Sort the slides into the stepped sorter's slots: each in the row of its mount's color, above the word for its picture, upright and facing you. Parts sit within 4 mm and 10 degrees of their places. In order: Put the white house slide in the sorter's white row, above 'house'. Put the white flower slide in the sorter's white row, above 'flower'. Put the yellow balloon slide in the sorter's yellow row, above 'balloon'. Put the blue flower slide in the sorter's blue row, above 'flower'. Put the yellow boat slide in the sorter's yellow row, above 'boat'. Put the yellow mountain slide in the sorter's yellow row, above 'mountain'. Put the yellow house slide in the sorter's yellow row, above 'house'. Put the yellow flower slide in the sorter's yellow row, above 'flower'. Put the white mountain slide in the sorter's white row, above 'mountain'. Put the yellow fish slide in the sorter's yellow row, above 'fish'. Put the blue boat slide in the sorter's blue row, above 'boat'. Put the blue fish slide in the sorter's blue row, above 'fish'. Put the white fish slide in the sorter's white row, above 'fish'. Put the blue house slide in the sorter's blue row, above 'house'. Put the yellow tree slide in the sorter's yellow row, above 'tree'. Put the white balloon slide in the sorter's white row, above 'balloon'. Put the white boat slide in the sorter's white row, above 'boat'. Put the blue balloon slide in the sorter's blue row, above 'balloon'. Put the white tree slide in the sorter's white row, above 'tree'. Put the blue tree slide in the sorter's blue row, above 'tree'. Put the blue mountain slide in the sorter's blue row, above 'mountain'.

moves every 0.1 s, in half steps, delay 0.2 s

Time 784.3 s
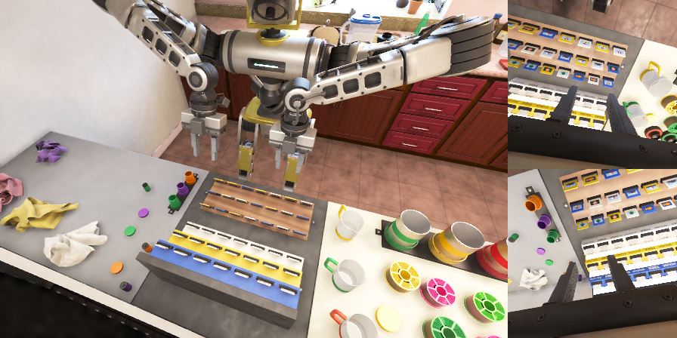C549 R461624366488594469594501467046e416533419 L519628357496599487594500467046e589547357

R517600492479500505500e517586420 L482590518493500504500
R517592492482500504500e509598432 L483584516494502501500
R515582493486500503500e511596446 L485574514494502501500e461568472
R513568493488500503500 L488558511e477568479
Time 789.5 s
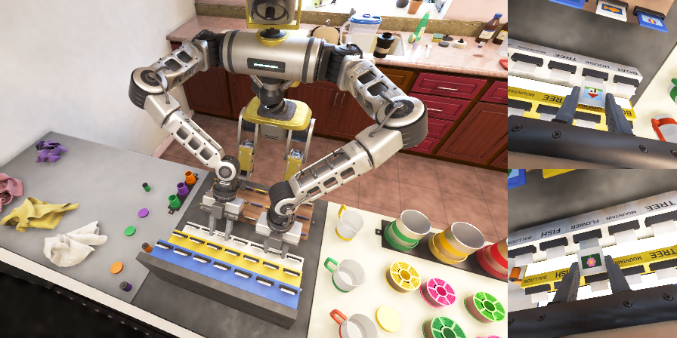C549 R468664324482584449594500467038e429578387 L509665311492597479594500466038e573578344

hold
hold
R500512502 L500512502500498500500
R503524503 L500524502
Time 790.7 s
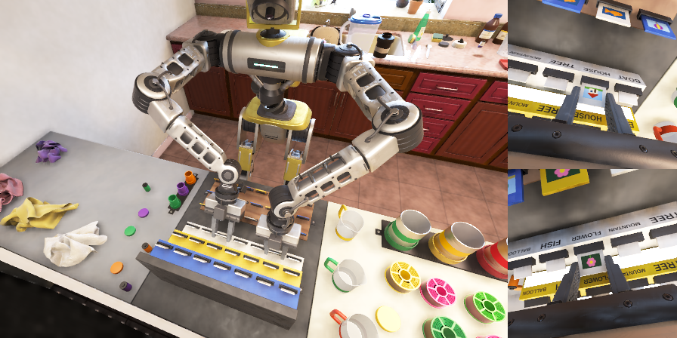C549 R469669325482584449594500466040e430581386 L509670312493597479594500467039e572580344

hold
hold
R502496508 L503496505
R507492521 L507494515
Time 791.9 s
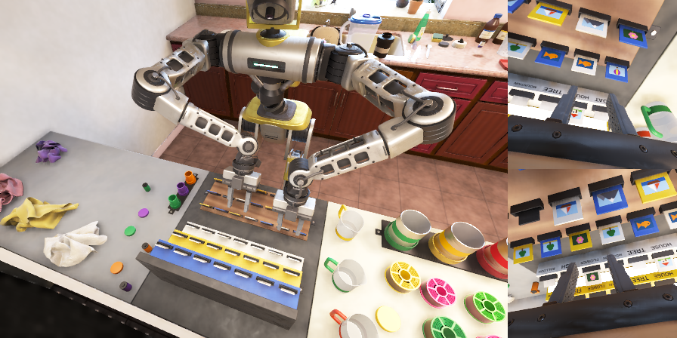C549 R483665350483585451594500467046e432578386 L522666330490596472594500467046e588578347

R562524576506500499500 L548522551491502504500e557538534
R553538564504500499500 L535534537e541542528
R535546539 L520542518498500500500e515534513
R516548517 L510542506
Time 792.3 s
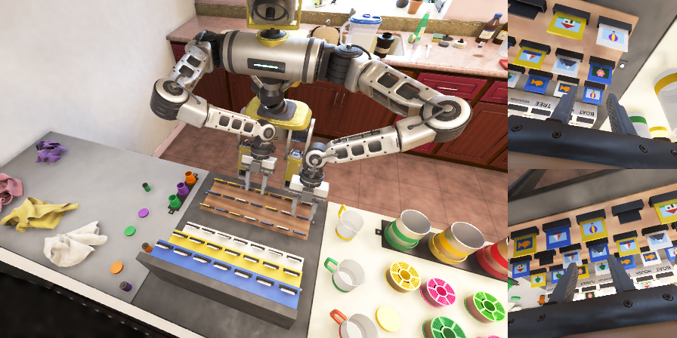C549 R497669368484588455594500467046e442583382 L534670343487592464594501467046e604585355

R505540503 L502532500
R502526500 L500520498
R500512498
hold
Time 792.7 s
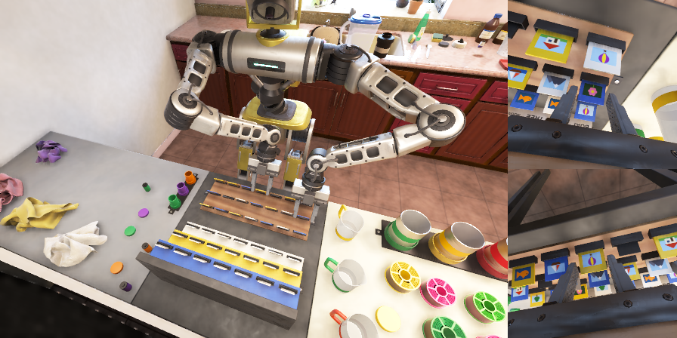C549 R500678372484588455594500466046e449591382 L536677344487592464594500467046e605590356

L500500500
hold
R500500500500500500489 L500500500500500500489
hold
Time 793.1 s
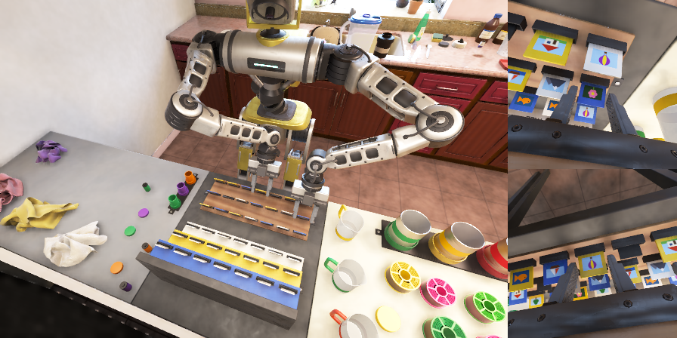C549 R500679372484588455594500467046e449592382 L535678344487592464594500467046e605591356

R500500500
hold
R500498500500500500496
R499492496 L499492496500500500496
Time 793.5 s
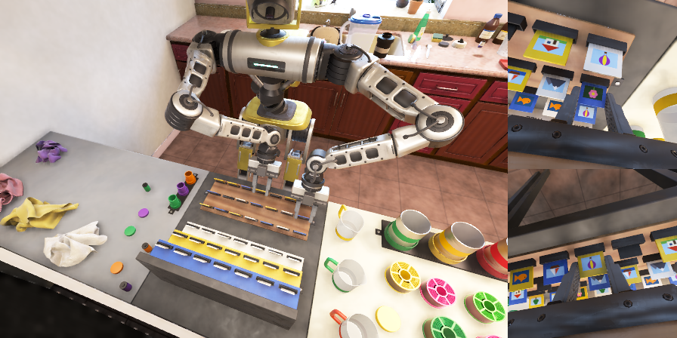C549 R500679372484588455594500467038e450592382 L535678344487592464594500467038e605591356

R497482495 L496478493
R492464494 L490458490
R488450492 L480440486
R471444480 L459430474e473464481
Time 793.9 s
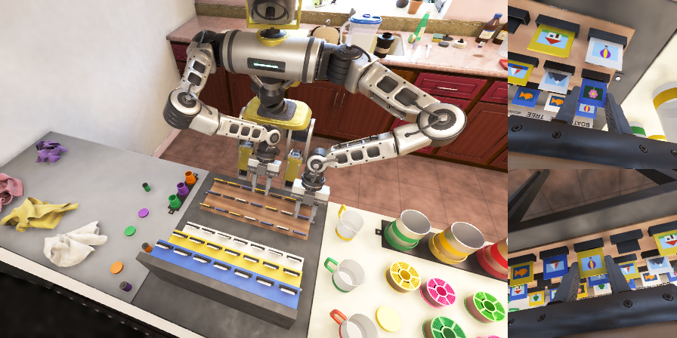C549 R500676371484588455594500467038e449591382 L535675343487592464594500467038e605590356

R451446466 L437430465e449460466
R432456452 L421438456
R424466443 L411450452
R419474438 L407460449
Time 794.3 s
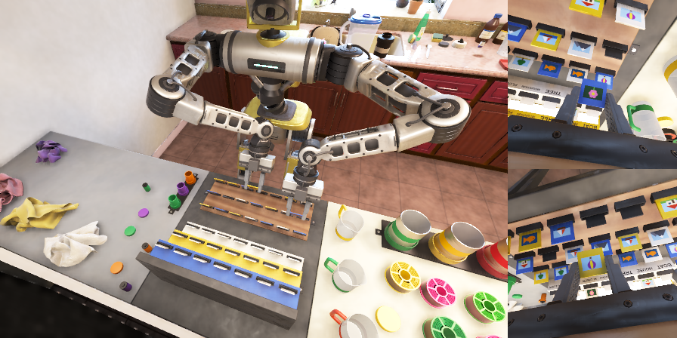C549 R492664366484588455594500467038e440581383 L525660337487592464594500467038e600583353

R418478434 L402464448
R418480434 L402466448e405486478
R418480436 L404468448e411484485
R418480436 L404468448
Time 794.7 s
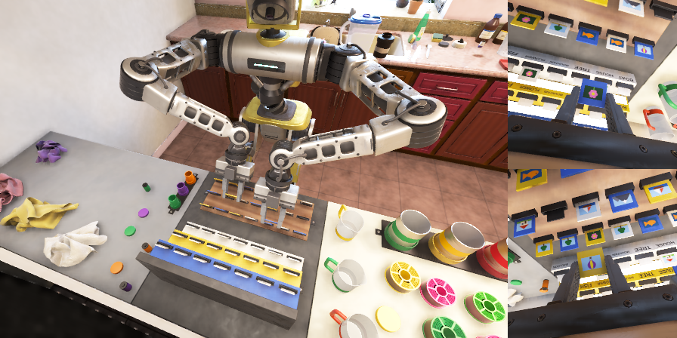C549 R474659352484588455594500467038e425573389 L504651326487592464594500467038e582579346

R420480436 L404468448
R420478436 L404468448
R421480438 L406470447
R425486439e481494517 L413474448
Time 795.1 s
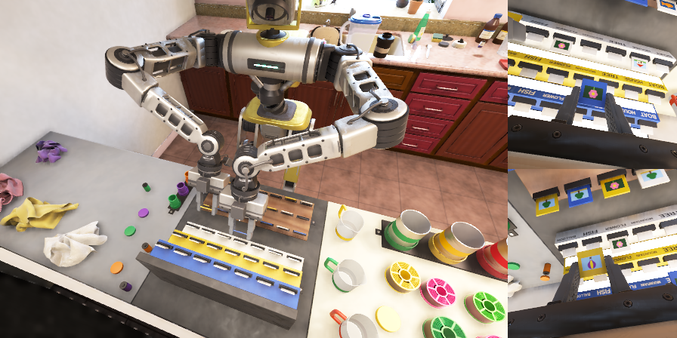C549 R457654338484588455594500467038e415569397 L483644315487592464594500467038e562577344

R436492443e492496508 L419478448498500498500
R452500451 L436490453
R467508460 L455504457
R481510471 L476508466
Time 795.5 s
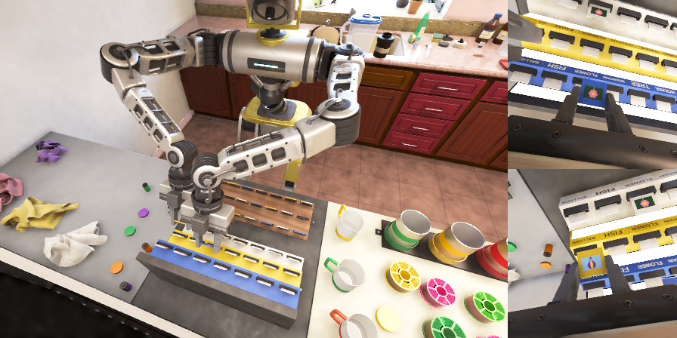C549 R441651326484588455594500466038e411568400 L464639304488592464594500467038e541578347

R492508481 L489510478
R498504492
hold
R500500500
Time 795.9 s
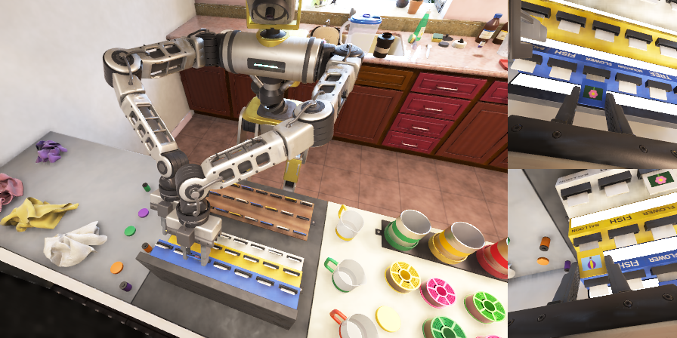C549 R438653320484588455594500467038e412571399 L459640299488592463594499467038e530582352

hold
R500502500 L502502498
R501510504500498498500 L502510500502500502500
R501520506 L502520502
